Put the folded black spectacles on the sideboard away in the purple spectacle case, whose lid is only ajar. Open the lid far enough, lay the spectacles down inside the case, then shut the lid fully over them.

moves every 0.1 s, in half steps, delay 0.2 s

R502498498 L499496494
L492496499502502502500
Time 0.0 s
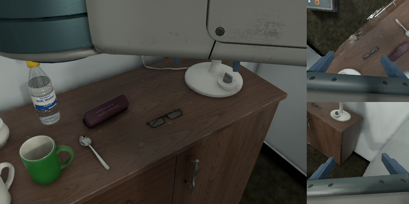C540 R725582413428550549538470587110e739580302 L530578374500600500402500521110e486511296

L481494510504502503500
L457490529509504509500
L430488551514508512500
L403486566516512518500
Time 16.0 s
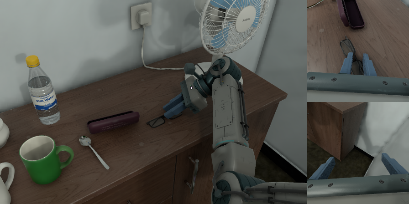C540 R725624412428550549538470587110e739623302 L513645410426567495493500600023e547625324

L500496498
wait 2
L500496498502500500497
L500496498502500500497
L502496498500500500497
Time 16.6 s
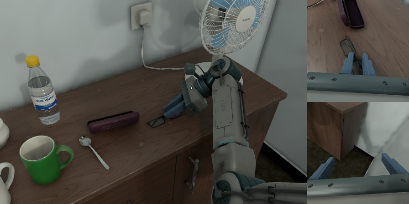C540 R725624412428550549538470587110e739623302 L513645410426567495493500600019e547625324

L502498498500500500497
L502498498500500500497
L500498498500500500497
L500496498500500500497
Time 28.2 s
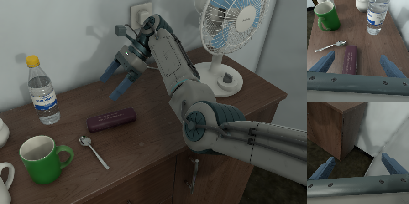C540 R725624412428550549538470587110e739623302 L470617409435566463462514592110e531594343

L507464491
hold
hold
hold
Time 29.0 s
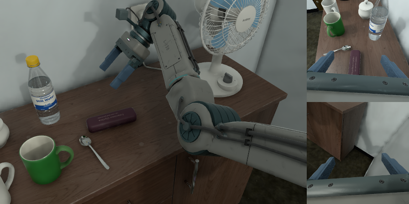C540 R725624412428550549538470587110e739623302 L471610407435566463462514592110e530593342

hold
hold
hold
hold
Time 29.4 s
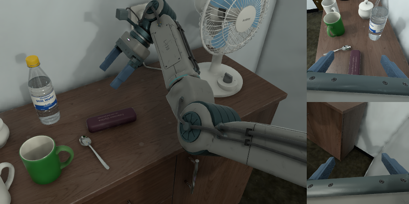C540 R725624412428550549538470587110e739623302 L471610407435566463462514592110e530593342

done
